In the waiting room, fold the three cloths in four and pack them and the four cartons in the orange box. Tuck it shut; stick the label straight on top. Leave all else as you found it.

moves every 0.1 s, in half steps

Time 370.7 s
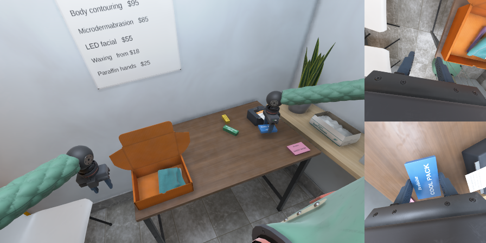C540 R609697448500600500500500600059e709597384 L394669346500600500595500530050e369572229

hold
hold
hold
hold
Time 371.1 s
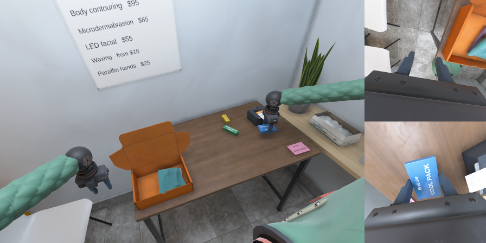C540 R607696448500600500500500600059e709597385 L393670345500600500595500531050e369572228

hold
hold
R490494491500504500500
R474486481500510500500
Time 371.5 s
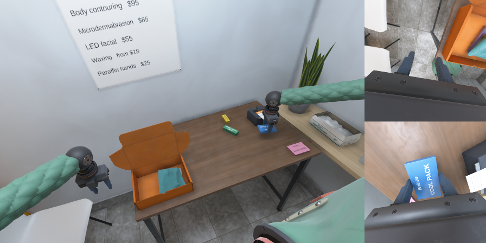C540 R606696447500600500502500600059e709597385 L393670346500600500595500530050e369572228

R455478469500518500500
R441474459500524500500
R430470452500526500500
R425468450500528500500
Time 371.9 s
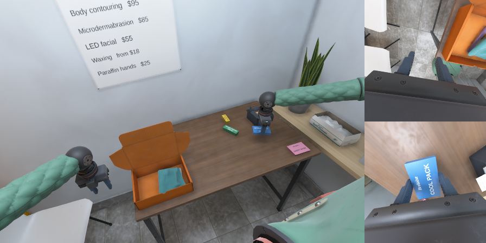C540 R594690439500600500519500598059e705599388 L393670346500600500595500530050e369572228

R424470450500530500500e455512535
R423472448500532500500e451514536
R424474450501530502500e447518535
R422476451499530503500e443520537
